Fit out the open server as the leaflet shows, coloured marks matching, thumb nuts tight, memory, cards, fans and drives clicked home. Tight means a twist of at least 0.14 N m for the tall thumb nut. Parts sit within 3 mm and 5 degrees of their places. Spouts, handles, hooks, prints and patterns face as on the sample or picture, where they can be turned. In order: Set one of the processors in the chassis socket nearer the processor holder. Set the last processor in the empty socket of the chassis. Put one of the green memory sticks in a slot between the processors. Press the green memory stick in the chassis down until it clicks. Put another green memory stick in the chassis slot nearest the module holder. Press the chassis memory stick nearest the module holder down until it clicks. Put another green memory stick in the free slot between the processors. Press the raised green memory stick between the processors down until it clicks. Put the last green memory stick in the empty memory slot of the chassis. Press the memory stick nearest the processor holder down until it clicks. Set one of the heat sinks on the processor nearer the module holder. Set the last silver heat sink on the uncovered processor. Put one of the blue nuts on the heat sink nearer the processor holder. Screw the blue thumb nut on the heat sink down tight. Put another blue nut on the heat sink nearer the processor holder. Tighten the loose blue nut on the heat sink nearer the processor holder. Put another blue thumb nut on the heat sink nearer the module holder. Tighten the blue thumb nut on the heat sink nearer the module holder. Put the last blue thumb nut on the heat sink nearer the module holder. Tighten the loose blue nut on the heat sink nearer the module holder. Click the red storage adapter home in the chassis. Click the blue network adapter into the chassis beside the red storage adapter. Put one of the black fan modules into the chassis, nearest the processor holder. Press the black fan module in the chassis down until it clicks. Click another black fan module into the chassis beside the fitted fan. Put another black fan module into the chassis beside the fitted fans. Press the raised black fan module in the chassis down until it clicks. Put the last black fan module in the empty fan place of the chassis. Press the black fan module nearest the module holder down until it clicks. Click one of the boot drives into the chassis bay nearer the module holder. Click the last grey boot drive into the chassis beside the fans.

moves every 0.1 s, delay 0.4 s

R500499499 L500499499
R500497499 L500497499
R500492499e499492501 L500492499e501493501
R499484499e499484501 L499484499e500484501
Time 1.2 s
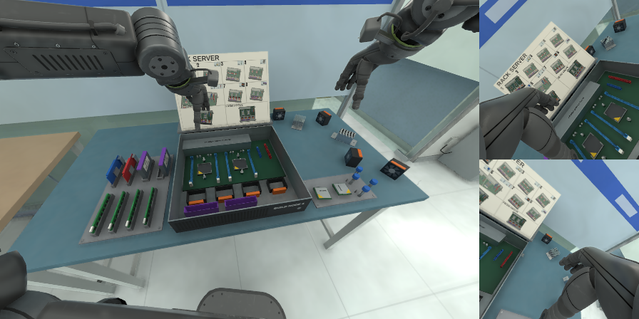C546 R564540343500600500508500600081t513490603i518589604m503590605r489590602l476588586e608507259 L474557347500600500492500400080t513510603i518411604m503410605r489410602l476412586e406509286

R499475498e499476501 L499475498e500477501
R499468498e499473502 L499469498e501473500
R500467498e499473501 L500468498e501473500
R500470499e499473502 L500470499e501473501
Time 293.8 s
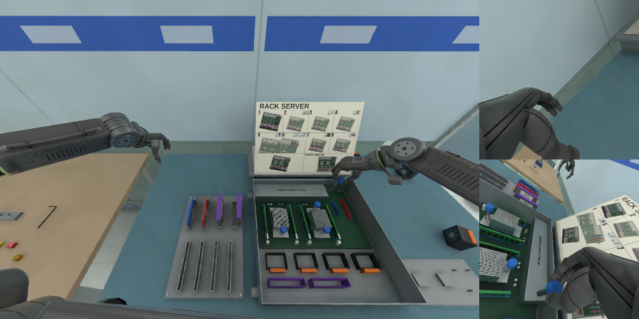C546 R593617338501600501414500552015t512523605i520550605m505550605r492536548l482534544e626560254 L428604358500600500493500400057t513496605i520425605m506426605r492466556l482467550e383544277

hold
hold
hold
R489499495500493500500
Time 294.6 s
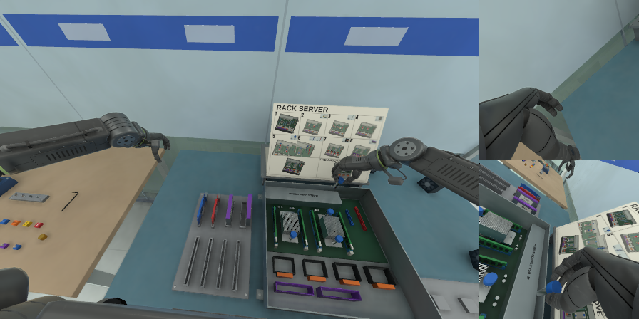C546 R593617338501600501414500552015t512523605i520550605m505550605r492536548l482534544e625560256 L428604358500600500493500400057t513496605i520425605m506426605r492466556l482467550e382544275

R442502477500460499500t500508498
R441504477500460500500t500509497e483506531
R441507477500460500500t500510497i499496499m500495498r500500499
R445513478499462500500l500501499
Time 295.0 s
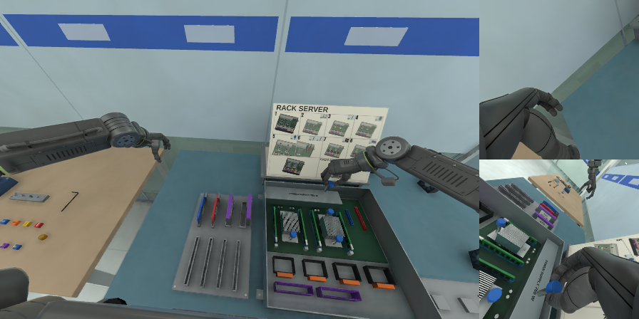C546 R580618334501600501403500524015t512523605i520550605m505550605r492536548l482534544e624562259 L428604358500600500493500400057t513496605i520425605m506426605r492466556l482467550e381544275

R450520480499465500500t501509498e474507535
R465526485500475500500t501508498m500495498e478505528
R479526490500485500500t501509498e484506518
R492519495
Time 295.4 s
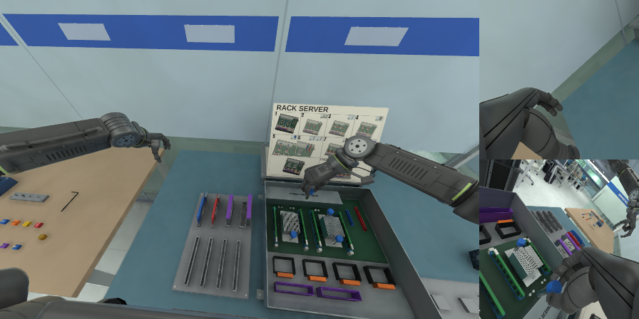C546 R560619326501600502403501476014t512523604i520550605m505550605r492536548l482534544e619564269 L428604358500600500493500400057t513496605i520425605m506426605r492466556l482467550e382544275

Rt500508498
Rt500506499i500497500m500496499
Rr500500501l500499501
Ri499497499m500496498
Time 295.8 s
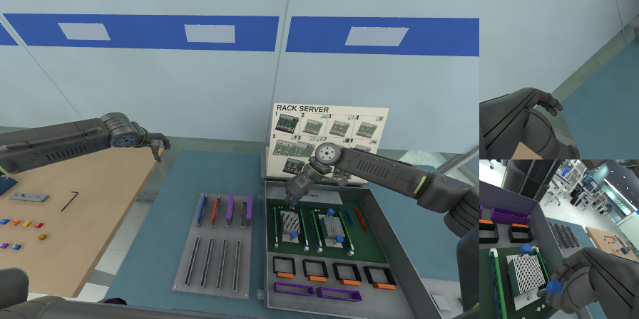C546 R548628321501600502414502450015t512523604i520550605m505550605r492536548l482535543e612566278 L428604358500600500493500400057t513496605i520425605m506426605r492466556l482467550e382544275

hold
hold
hold
R501500499
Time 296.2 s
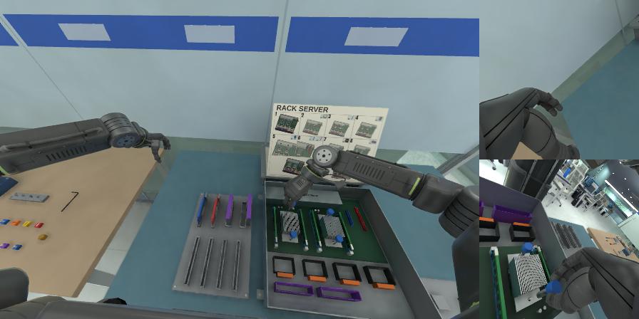C546 R548630321501600502414501449015t512523604i520550606m505550606r492536548l482535544e610568279 L428604358500600500493500400057t513496605i520425605m506426605r492466556l482467550e382544275

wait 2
R500501499
R499503499500499499500
R499507499
R500511499
R500514499
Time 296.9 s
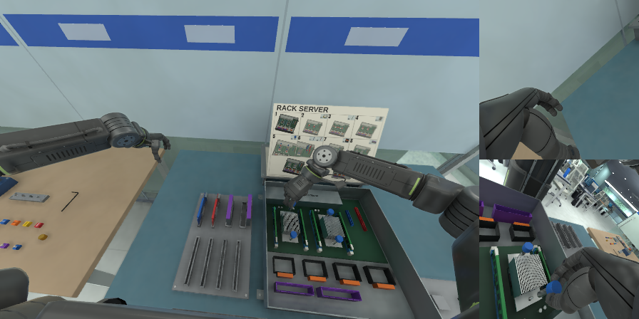C546 R548630321501600502414501449015t512522605i519550605m505550605r492536549l482534544e611568279 L428604358500600500493500400057t513496605i520425605m506426605r492466556l482467550e382544275

R501514499
R501511499
R501507499
R500503499
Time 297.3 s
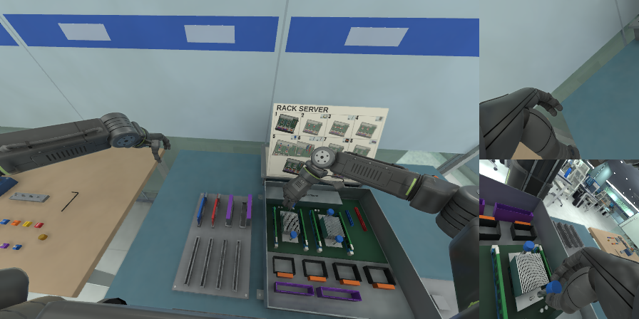C546 R548632321501600501414502448015t512522605i519550605m505550605r492536549l482534544e610569279 L428604358500600500493500400057t513496605i520425605m506426605r492466556l482467550e382544275

R500501499t501508498i500498499
hold
hold
hold
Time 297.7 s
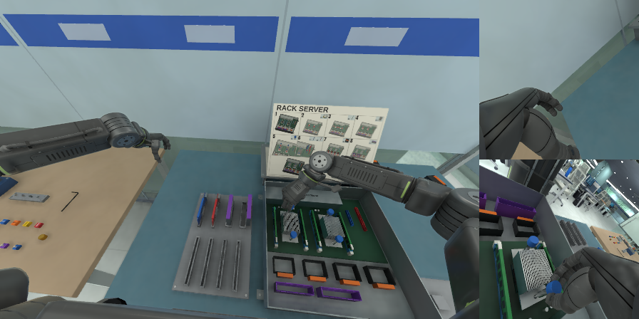C546 R548636321502600501414502448015t512522605i519550605m505550605r492536549l482534544e609571279 L428604358500600500493500400057t513496605i520425605m506426605r492466556l482467550e382544275

R500500499501500500500
R499501499
R500503499501501499500
R500504499
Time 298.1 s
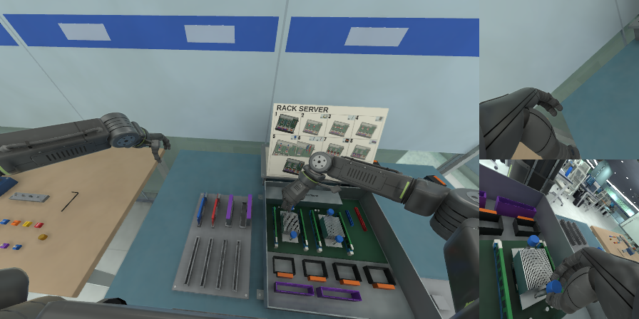C546 R548637321502600501414502448015t512523604i520551605m505550605r492536549l482534544e609571279 L428604358500600500493500400057t513496605i520425605m506426605r492466556l482467550e382544275

R500505499
R500505499
R500505499
R500505499
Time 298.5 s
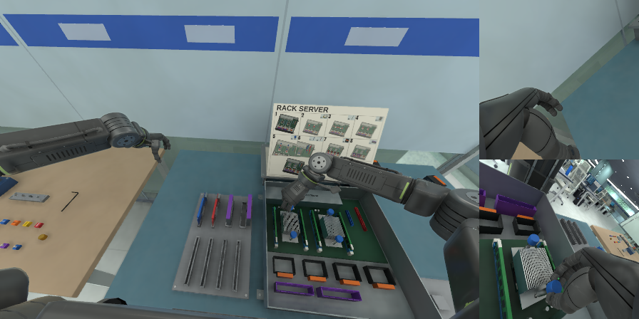C546 R548637321502600502414503449015t512523604i520551605m505550605r492536549l482534544e609571279 L428604358500600500493500400057t513496605i520425605m506426605r492466556l482467550e382544275

hold
R500499499
Ri500497500
hold
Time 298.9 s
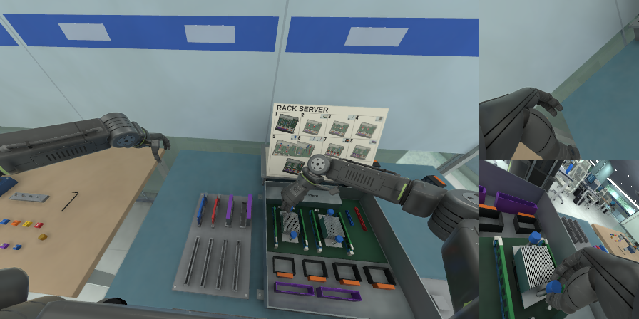C546 R548639321503600502414503449015t513523604i520550605m505550605r492536549l482534544e608572279 L428604358500600500493500400057t513496605i520425605m506426605r492466556l482467550e382544275

hold
Ri499497499
hold
R500500499500503500500
R500500499500521500500
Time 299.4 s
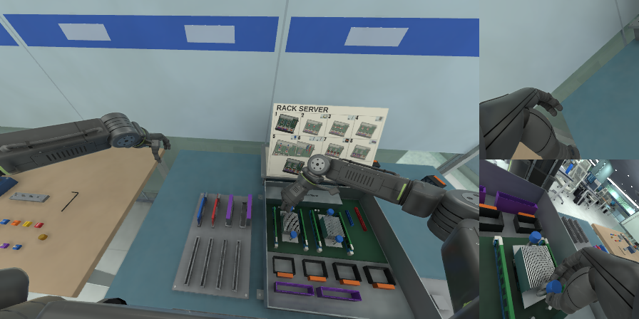C546 R548639322503600502414503449015t513523604i520550606m505550605r492536549l482534544e608572280 L428604358500600500493500400057t513496605i520425605m506426605r492466556l482467550e382544275

R500500500500542500500
R500500500500558500500
R501500500501564501500t501509498e523491471
R501501500501565501500t501510498i499497499m500496499
R500500500500565501500i499496499m500495498r500500499l500501499e514501476
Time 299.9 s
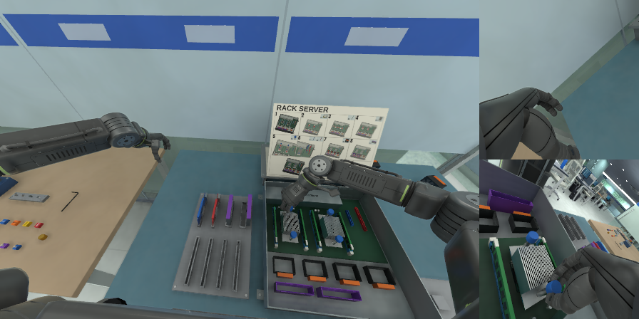C546 R548639321503600502408504460015t512523604i520550605m505550605r492536549l482534544e609572278 L428604358500600500493500400057t513496605i520425605m506426605r492466556l482467550e382544275

R500500500500565501500t502509498
R501501500500565501500
R501500501501566501500r500500499
R502500500502566501500
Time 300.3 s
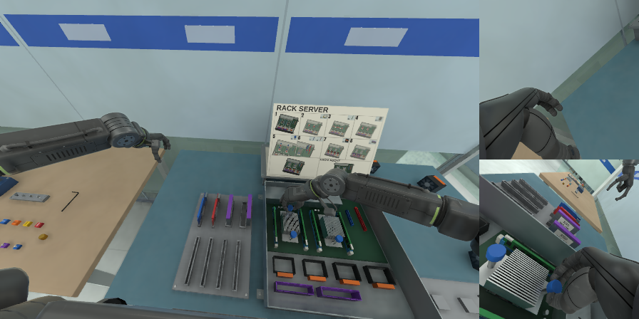C546 R548640322505600500406505533014t512523604i520550605m505550605r492536549l482534544e617569269 L428604358500600500493501400057t513496605i520425605m506426605r492466556l482467550e382544275

R502500500502567500500e482528512
R502500500501563500500e477523522
R501500500501545499500
R501500500501524499500
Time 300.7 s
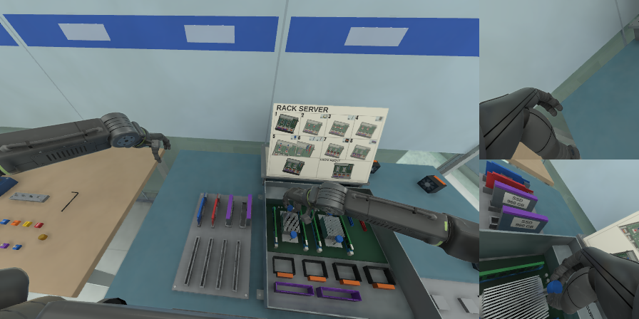C546 R548640322502600496455505589014t511523604i520550605m506550605r492536547l482535543e619575263 L428604358500600500493500400057t513496605i520425605m506426605r492466556l482467550e382544275

Rt504510498
hold
hold
R500500498502492499500t503507499i500497499m499496499
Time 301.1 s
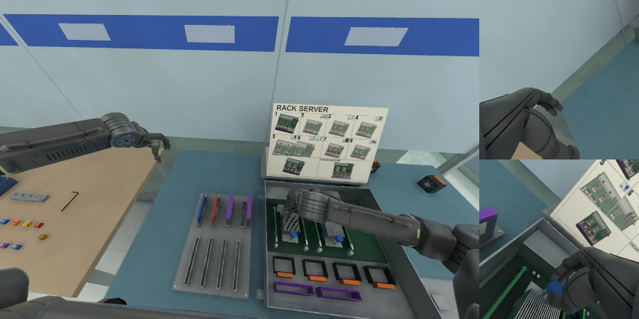C546 R548639322499600497518504598014t511523604i520550606m506550605r492536547l482535543e613582267 L428604358500600500493500400057t513496605i520425605m506426605r492466556l482467550e382544275

R500500497503482500500t501503500i500499500m500499500
R500500496503466500500t499500500i500501500m500501500e517482485
R500500497502453500500t499499500i500501500m501502500e520474484
R500500497501444500500t499498500i500502500m500502500
